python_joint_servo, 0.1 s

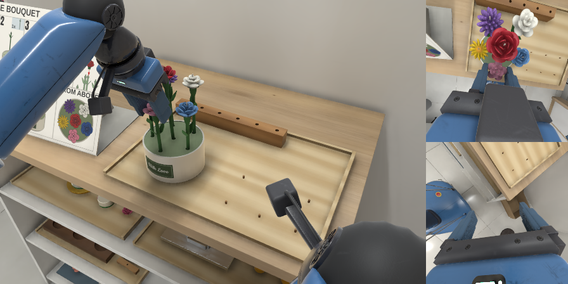R joints 8 -32 136 15 -79 104, 332 -196 985, 44 19 -88, 84 -42 34, 94. L joints -10 0 118 -5 -96 11, 498 159 1019, 39 1 -92, 3 -100 0, 39. Torso joints 804. Base. Camera 90 -211 1375, 67 40 -62, 51 -86 -1
right.servo_j([0.147, -0.567, 2.374, 0.260, -1.373, 1.823])
right.gripper.move(0.094)
left.servo_j([-0.180, 0.005, 2.065, -0.085, -1.673, 0.187])
left.gripper.move(0.039)
torso.move(0.804)
base.move(0.000, 0.000, 0.000)

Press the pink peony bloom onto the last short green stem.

right.servo_j([0.148, -0.567, 2.374, 0.260, -1.373, 1.822])
left.servo_j([-0.180, -0.005, 2.048, -0.084, -1.646, 0.189])
left.gripper.move(0.049)
